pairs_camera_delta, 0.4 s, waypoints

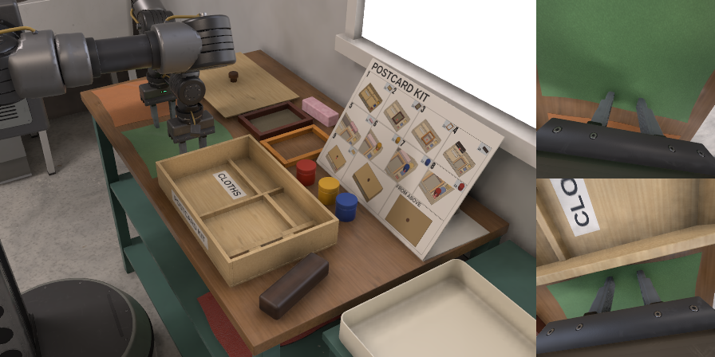R -195 -54 1485, 0 81 59, -88 28 -39, 40. L -300 -167 1642, 0 81 59, -88 28 -39, 40. Base. Camera 842, 0 -81 -59

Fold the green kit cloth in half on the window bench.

R: position x=-2 y=+0 z=+3 grip=-20 | L: position x=-2 y=+0 z=+4 rotation rx=-0.1 ry=+0.0 rz=+0.0 grip=-26 | base forward=+0 left=+0 turn_left=+0.0
